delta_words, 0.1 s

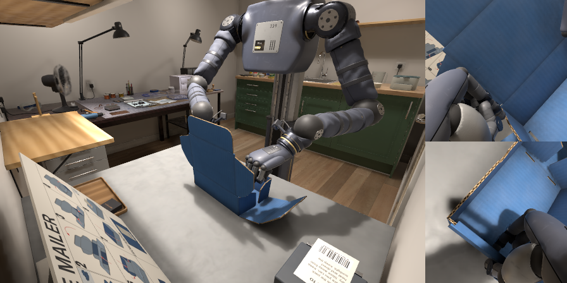R -13 403 687, -30 91 29, 65 42 -64, 0, tips 16 37 123, 16 60 124, 6 45 63, -10 43 56, -22 42 51. L 106 341 499, -27 96 -9, 90 29 33, 0, tips 21 -45 80, 17 -48 125, 6 -43 74, -10 -40 66, -22 -39 60. Base. Camera 440, 0 39 92, 100 0 0

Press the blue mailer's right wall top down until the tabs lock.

R left 1 down 2 away 1 tipaway 0 close 1t500507498i501495499m500500501r500500500l501500500 L down 8 near 3 tipaway 0t500500500i499500500m500500500r500500500l500500500 B500500500
